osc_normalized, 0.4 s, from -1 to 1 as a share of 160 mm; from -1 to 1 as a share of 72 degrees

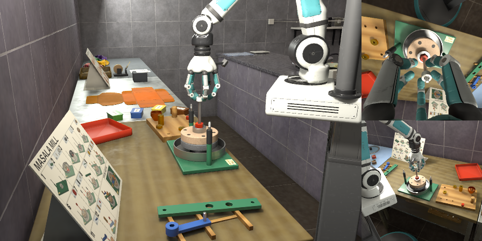R 411 119 1082, -1 3 -100, 8 100 3, 41, tips 0 -27 145, 26 -8 145, 18 22 146, -18 22 145, -25 -8 145. Base. Camera 12 1288 1375, 37 -88 -30, -93 -38 -1

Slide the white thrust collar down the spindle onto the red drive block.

[-0.001, -0.002, -0.304, 0.163, -0.007, -0.001, 0.52, 0.000, 0.000, 0.000, 0.000, 0.000, 0.000, 0.000, 0.000, 0.000, 0.000, 0.000, 0.000, 0.000, 0.000, 0.000, 0.000, 0.000, 0.000]
